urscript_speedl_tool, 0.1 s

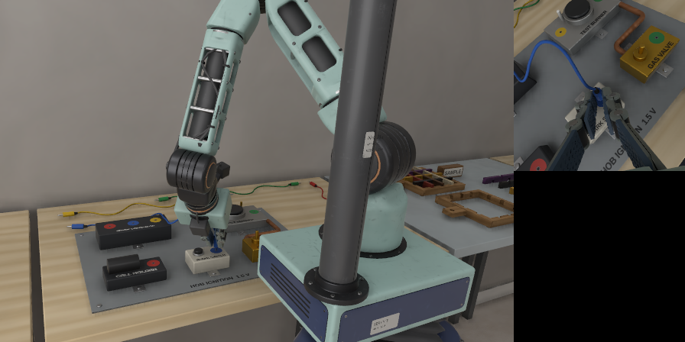R -66 453 882, 10 76 64, 99 0 -15, 11. Base. Camera 524, 2 31 95, 100 -6 0

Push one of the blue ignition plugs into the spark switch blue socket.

speedl(in_tool([-0.012, -0.006, 0.016, 0.04, 0.01, 0.01]), a=5)
rq_move(244)
set_base([0.000, 0.000, 0.00])
